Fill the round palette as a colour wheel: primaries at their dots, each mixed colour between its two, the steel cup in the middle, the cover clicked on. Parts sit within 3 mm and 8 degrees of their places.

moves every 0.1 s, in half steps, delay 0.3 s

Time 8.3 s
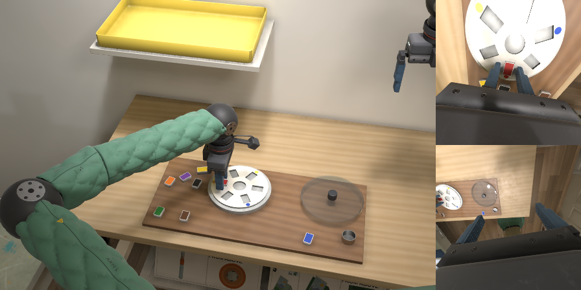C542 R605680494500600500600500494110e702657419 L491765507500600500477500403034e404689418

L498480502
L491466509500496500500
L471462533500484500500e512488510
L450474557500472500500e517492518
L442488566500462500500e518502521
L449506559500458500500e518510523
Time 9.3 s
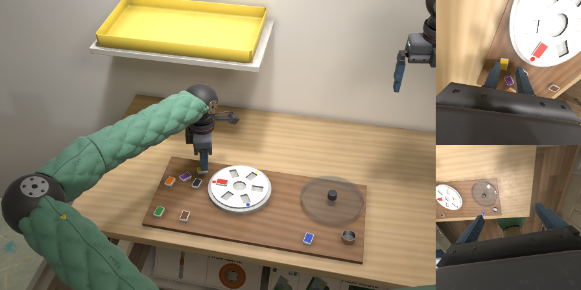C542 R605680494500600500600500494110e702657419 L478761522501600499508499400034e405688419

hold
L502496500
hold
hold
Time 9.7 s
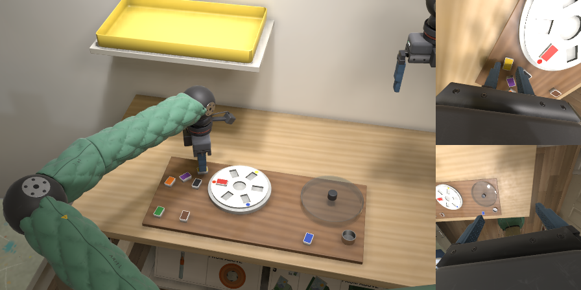C542 R605679494500600500600500494110e702657419 L478763523500600500513500401034e405689419

L502510498500504500500
L502522498500506500500
L502526500
L502520500500502500500
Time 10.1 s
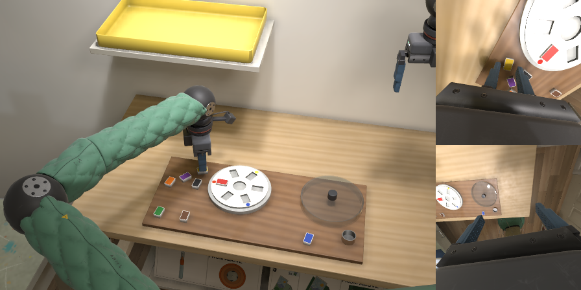C542 R605680494500600500600500494110e702657419 L478763523500600500512500401034e405689420

hold
hold
hold
L502496498500500500484
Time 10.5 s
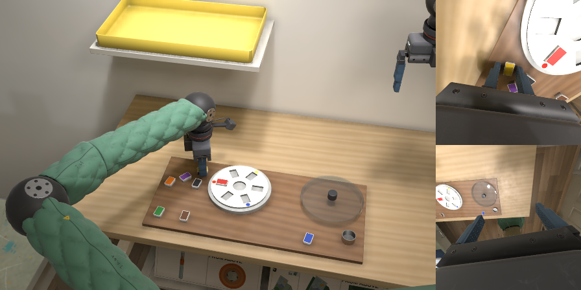C542 R605680494500600500600500494110e702657419 L478769523500600500509500400034e405692421

hold
L502498498
L502498498500500502497
hold
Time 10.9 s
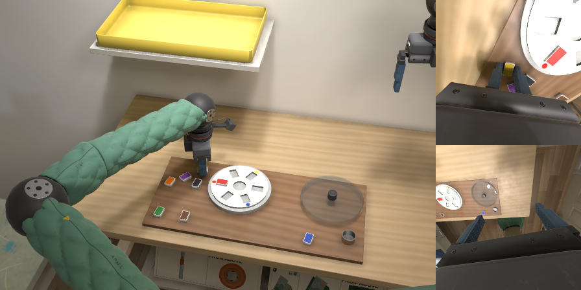C542 R605679494500600500600500494110e702657419 L478768523500600500509500400019e405692421

hold
hold
hold
L502482498e509494509
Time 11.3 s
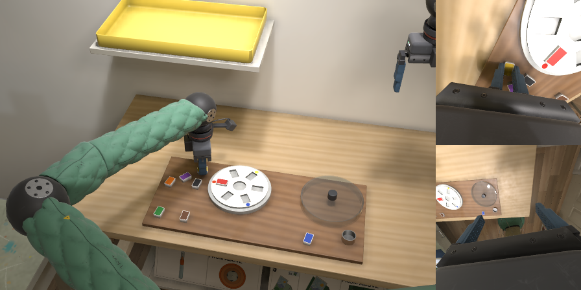C542 R605680494500600500600500494110e702657419 L478768523500600500509500400018e406691421

L506464497500498500500e511486508
L525446492500486500500e516480512
L548442484500472500500e523476517
L575452478500458500500e532474525
L591474471500450500500e540478534
L600490470500446500500e547480541
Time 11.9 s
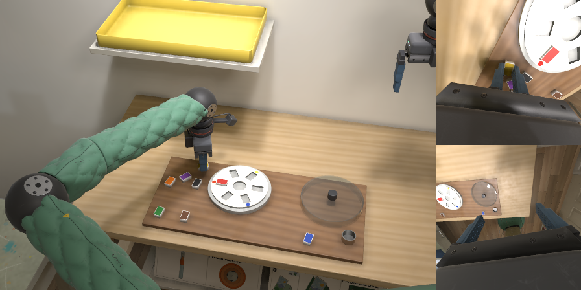C542 R605679494500600500600500494110e702657419 L481761522500600500516500401018e407687421

L598498470500446500500e551480542
L587506474500450500500
L573510476500454500500
L544514485500468500500
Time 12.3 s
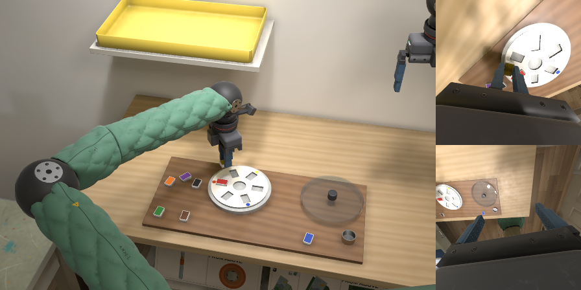C542 R605680494500600500600500494110e702657419 L499757517500600500549500413018e414681426

L519516493500482500500
L504510497500490498500
hold
hold
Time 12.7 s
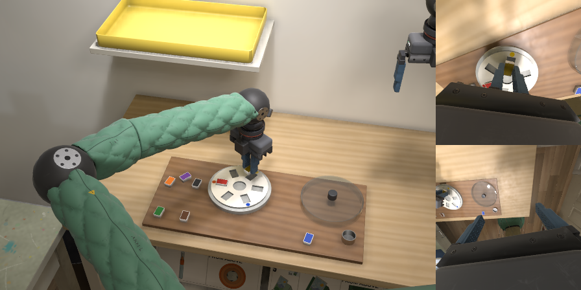C542 R605680494500600500600500494110e701656419 L511759514500600500571500429018e419680430

hold
hold
L502502498
L501510496
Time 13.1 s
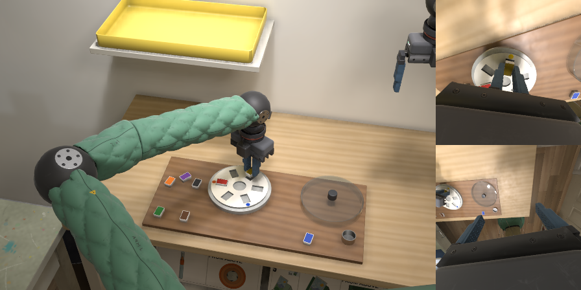C542 R605679494500600500600500494110e702656419 L512761514500600500574500432018e419680430

L501512496
L502510498
L502506500
L502506498
Le514500512
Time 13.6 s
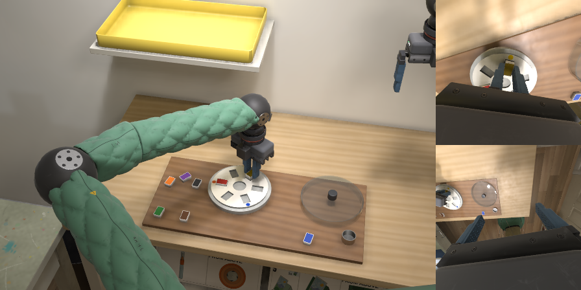C542 R605680494500600500600500494110e702657419 L512763513500600500574500432018e419681430

hold
hold
L502498498500500502515
hold
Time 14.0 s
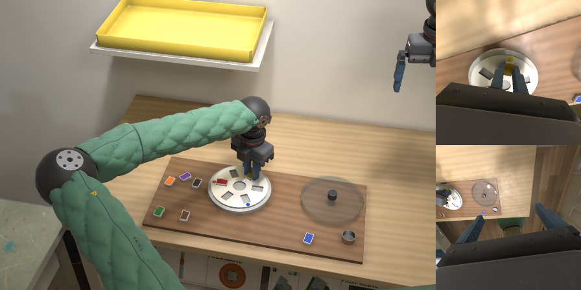C542 R605679494500600500600500494110e702656419 L512765513501600500574500432018e419681431

hold
hold
hold
hold
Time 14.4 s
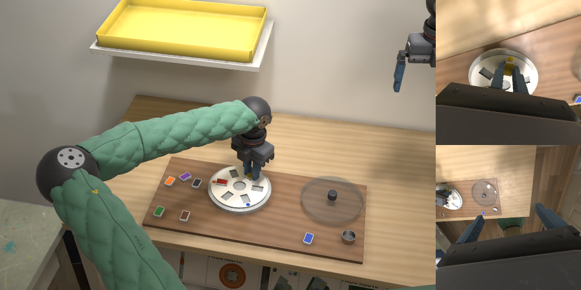C542 R605680494500600500600500494110e702657419 L512765513500600500574500432029e420681431

L505480493
L511464482
L529462455500496500500
L547474426500490500500
L560484405500486500500e511482502
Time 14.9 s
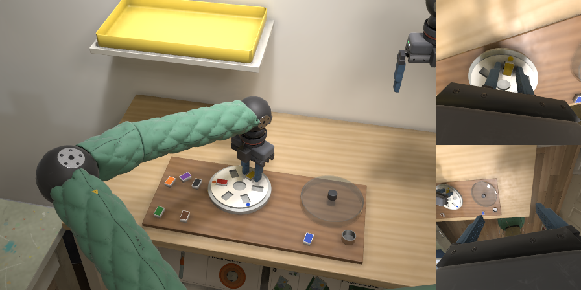C542 R605680494500600500600500494110e702657419 L512764513500600500574500432033e420681431

L568490396500482500500e517478505
L572496391500480500500e522482511
L570498391500480500500e524482512
L568498394498480498500e531480515
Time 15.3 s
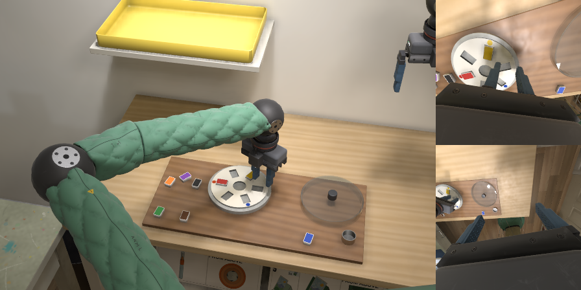C542 R605679494500600500600500494110e702656419 L522758497500600500578500438033e420675429

L568500394498480498500e538480520
L561504403498482500500
L552508421500484500500
L531516452500488500500
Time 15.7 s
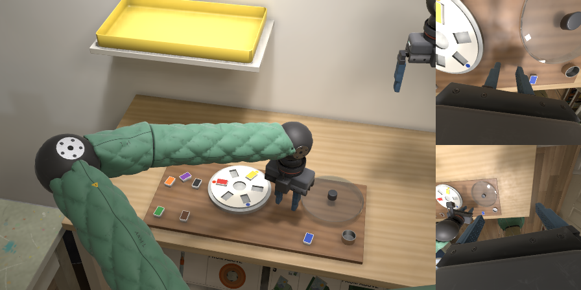C542 R605680494500600500600500494110e701657419 L536758476500600500587500450033e424670430

L514520475
L503512493498498498500
hold
L500498498
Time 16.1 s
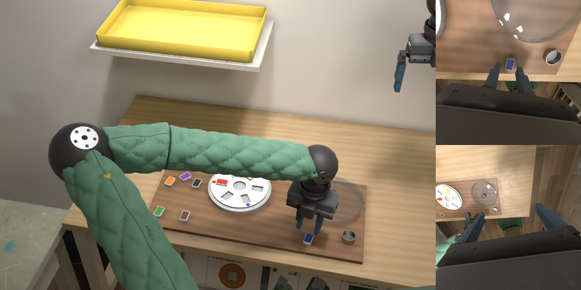C542 R605680494500600500600500494110e701657419 L545761462499600501591501459033e429668432

hold
hold
hold
L500512498502498500500
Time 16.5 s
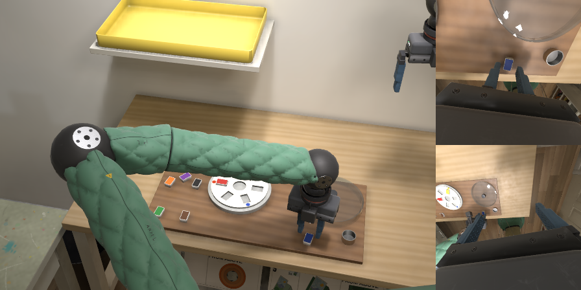C542 R605680494500600500600500494110e701657419 L545763462500600500592500460033e429669433

L499524496e510512513
L499528496
L502518498
L500510498
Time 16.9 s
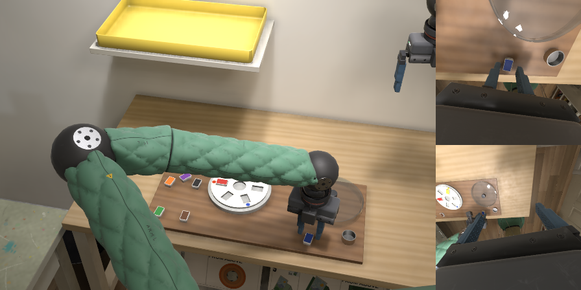C542 R605680494500600500600500494110e702657419 L545764461500600500592500460033e429669433

hold
hold
L502496498500500500484
hold
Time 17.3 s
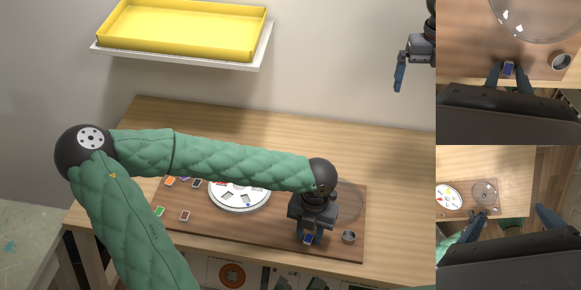C542 R605680494500600500600500494110e702657419 L545768461500600500592500461033e429671435

hold
L500498498
L500498498500500500497
hold
hold
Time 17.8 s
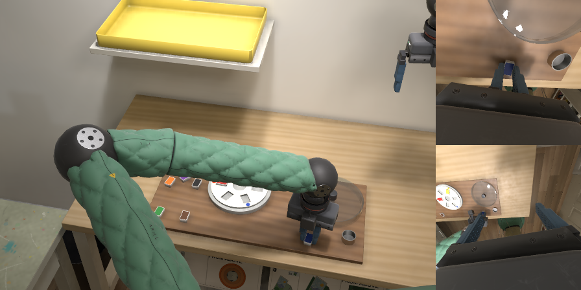C542 R605680494500600500600500494110e702657419 L545768461500600500592500460018e429671435

hold
L498478500
L493456505500498500496
L469442523500486500508e478486475
L442442544500472502500e464490465
L417460566500460500500e451504461
L402482581500452500500e450518466
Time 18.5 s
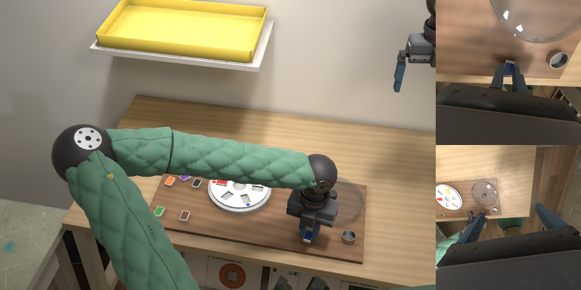C542 R605680494500600500600500494110e702657419 L545764462500600500592500461018e428670433

L394496586500450500500e454524469
L398498583500450502500e464524476
L409504574500450502500e473522484
L427508560502454502500e485516492
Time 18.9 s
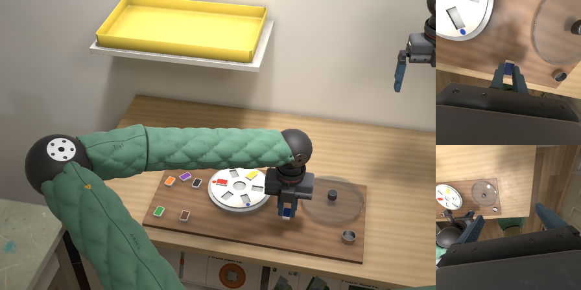C542 R605679494500600500600500494110e702657419 L526756477501600500600499491019e415670422

L453516538502468502500
L482518515502482502500
L496512503
hold
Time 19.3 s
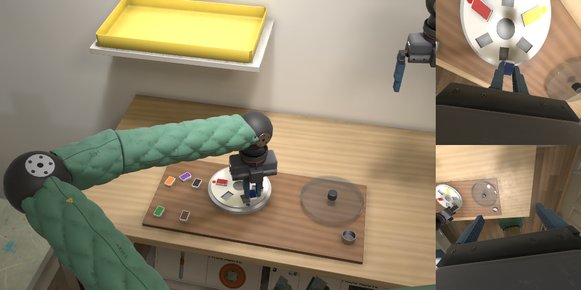C542 R605680494500600500600500493110e702657419 L508758491500600500597500524019e410673418

hold
L502500498500496500500
L500504500500494500500
L500504500
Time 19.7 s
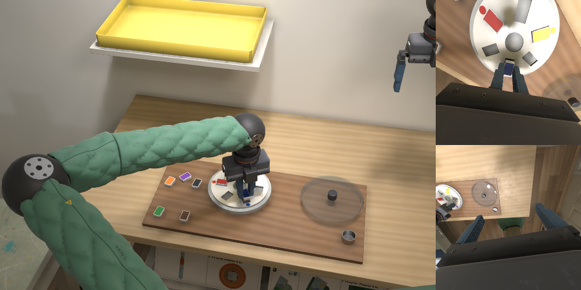C542 R605680494500600500600500494110e702657419 L507761492500600500596500529019e409674418

L500502498
hold
hold
hold
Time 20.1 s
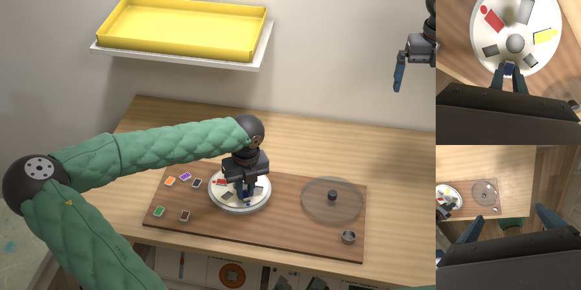C542 R605680494500600500600500494110e702657419 L507762493500600500595500532019e409675418

L504502497
L506508497
L504510497
L502506498
hold
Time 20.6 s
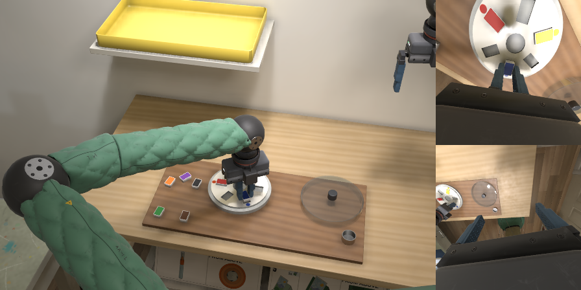C542 R605679494500600500600500494110e702657419 L507763493500600500595500532019e410675418

L502498498
hold
hold
L502498498500500500515
hold
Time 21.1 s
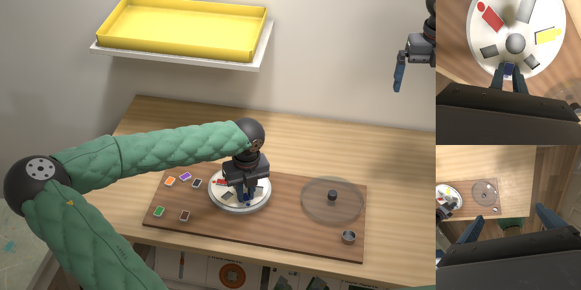C542 R605679494500600500600500494110e702657419 L507764492500600500595500532019e409676419

hold
hold
hold
hold
L498480500
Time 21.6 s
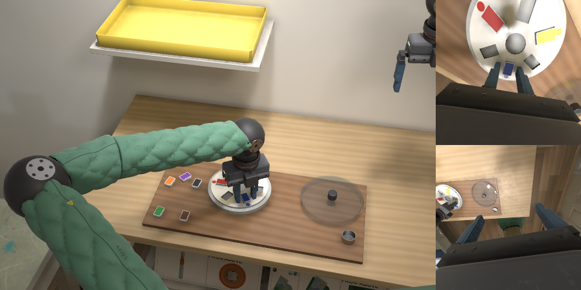C542 R605680494500600500600500494110e702657419 L507765492500600500595500532034e409676419

L488466504500502500500
L460464515500512500500e488502488
L429472524500524500500e476510478
L408484533500534500500e470522475
L399492537500540500500e470530477
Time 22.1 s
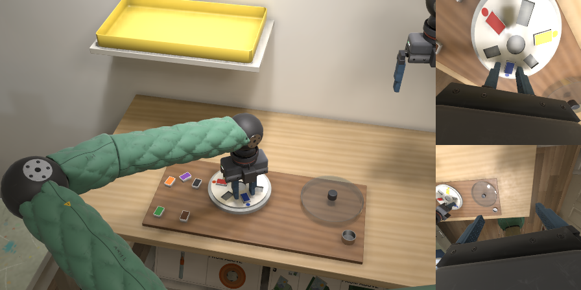C542 R605680494500600500600500494110e702657419 L504760494500600500596500528034e407675416

L395496539500544502500e472530478
L395496539500544502500e477530483
L397496539500544502500e479528485
L397498537500544500500e482530489
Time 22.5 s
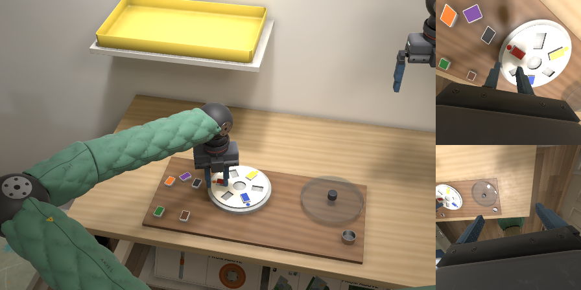C542 R605679494500600500600500494110e702657419 L486758501501600500600499506034e401679410

L410504533500542502500e483542493
L425510526502538502500e488544500
L458516515500528502500
L483516505500516500500
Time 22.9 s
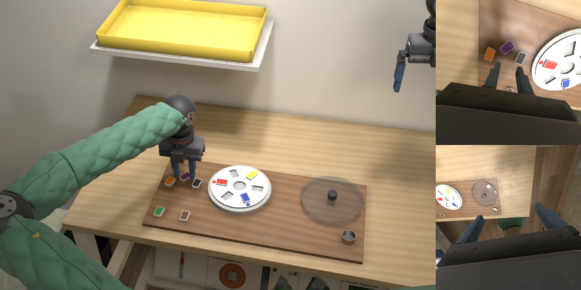C542 R605679494500600500600500493110e702657419 L462759510500600500596500470034e394687403

L500510500
hold
L502496498
hold
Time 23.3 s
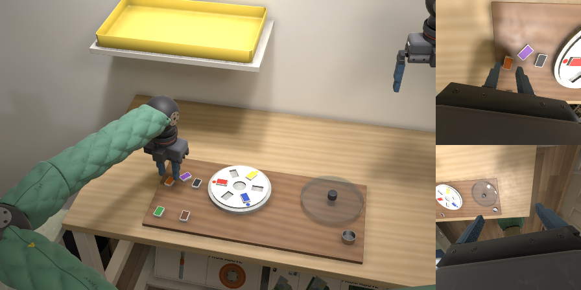C542 R605680494500600500600500494110e702657419 L456763512501600500590499457034e392691403

L502498498
L504510499500502502500
L504524499
L502526500
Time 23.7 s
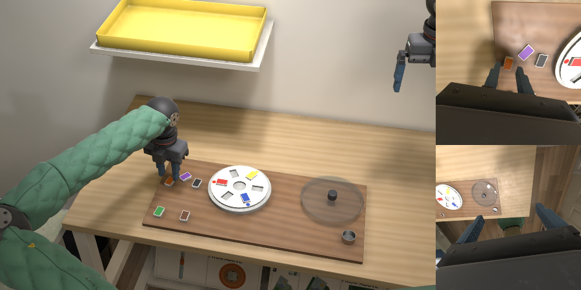C542 R605679494500600500600500494110e702657419 L455763512500600500591500457034e392691403

L500518498
L502506498
hold
hold
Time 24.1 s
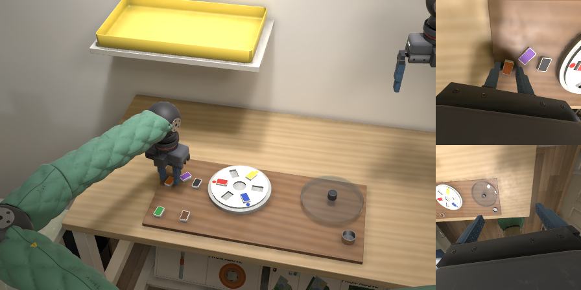C542 R605680494500600500600500494110e702657419 L456768512500600500590500457034e392693404

L502496498502500500484
L502498498
L500498498500500500500
hold
L502496498500500500497
